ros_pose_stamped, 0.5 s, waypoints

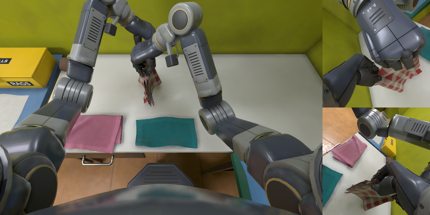R 463 62 1022, 7 4 -100, 5 100 4, 0, tips 15 35 125, 23 50 126, 4 50 127, -12 48 122, -28 49 109. L 567 60 1022, 7 4 -100, -2 100 4, 0, tips 16 -37 126, 22 -52 126, 5 -51 127, -12 -47 122, -27 -49 109. Base. Head 0 62. Camera 99 1 1440, 47 0 -88, 0 -100 0
right_pose: {position: {x: 0.4631, y: 0.0620, z: 1.0223}, orientation: {x: 0.025, y: 0.999, z: 0.020, w: 0.035}}
right_gripper: {position: 0.0001}
right_thumb: {thumb_x: 0.0146, thumb_y: 0.0351, thumb_z: 0.1246}
right_index: {index_x: 0.0228, index_y: 0.0503, index_z: 0.1255}
right_middle: {middle_x: 0.0042, middle_y: 0.0500, middle_z: 0.1268}
right_ring: {ring_x: -0.0124, ring_y: 0.0476, ring_z: 0.1221}
right_little: {little_x: -0.0278, little_y: 0.0493, little_z: 0.1094}
left_pose: {position: {x: 0.5675, y: 0.0598, z: 1.0224}, orientation: {x: -0.009, y: 0.999, z: 0.021, w: 0.035}}
left_gripper: {position: 0.0000}
left_thumb: {thumb_x: 0.0156, thumb_y: -0.0368, thumb_z: 0.1256}
left_index: {index_x: 0.0223, index_y: -0.0517, index_z: 0.1260}
left_middle: {middle_x: 0.0048, middle_y: -0.0505, middle_z: 0.1271}
left_ring: {ring_x: -0.0123, ring_y: -0.0475, ring_z: 0.1221}
left_little: {little_x: -0.0272, little_y: -0.0490, little_z: 0.1087}
base: {forward: 0.0000, left: 0.0000, turn_left: 0.000}
head: {pan: -0.001, tilt: 1.083}

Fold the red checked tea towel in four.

right_pose: {position: {x: 0.4655, y: 0.1546, z: 1.0267}, orientation: {x: 0.025, y: 0.998, z: 0.054, w: 0.036}}
right_gripper: {position: 0.0000}
right_thumb: {thumb_x: 0.0193, thumb_y: 0.0682, thumb_z: 0.1091}
right_index: {index_x: 0.0190, index_y: 0.0345, index_z: 0.1169}
right_middle: {middle_x: 0.0050, middle_y: 0.0379, middle_z: 0.1202}
right_ring: {ring_x: -0.0123, ring_y: 0.0479, ring_z: 0.1218}
right_little: {little_x: -0.0278, little_y: 0.0497, little_z: 0.1094}
left_pose: {position: {x: 0.5707, y: 0.1526, z: 1.0270}, orientation: {x: -0.008, y: 0.998, z: 0.051, w: 0.035}}
left_thumb: {thumb_x: 0.0188, thumb_y: -0.0719, thumb_z: 0.1088}
left_index: {index_x: 0.0189, index_y: -0.0329, index_z: 0.1170}
left_middle: {middle_x: 0.0050, middle_y: -0.0376, middle_z: 0.1204}
left_ring: {ring_x: -0.0122, ring_y: -0.0470, ring_z: 0.1219}
base: {forward: -0.0001, left: 0.0000, turn_left: 0.000}
head: {pan: -0.001, tilt: 1.081}
